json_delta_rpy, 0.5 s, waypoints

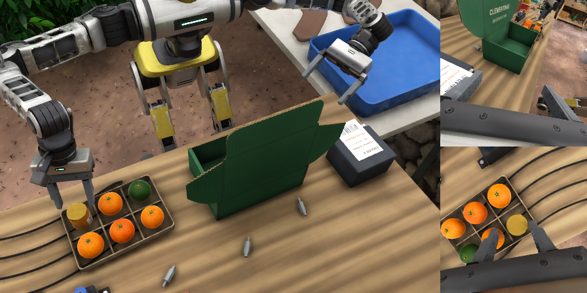R 498 -424 955, 30 -8 -95, -25 -97 0, 57. L 431 237 996, 29 -85 -45, -94 -33 1, 110. Camera 1004 -308 1724, -55 24 -80, 39 92 2

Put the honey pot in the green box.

{"right": {"position": {"x": 0.6, "y": -6.8, "z": -43.9}, "rotation": {"roll": 0.1, "pitch": 0.0, "yaw": 0.0}, "grip": 0.47}, "left": {"position": {"x": 0.0, "y": -0.1, "z": -0.3}}}
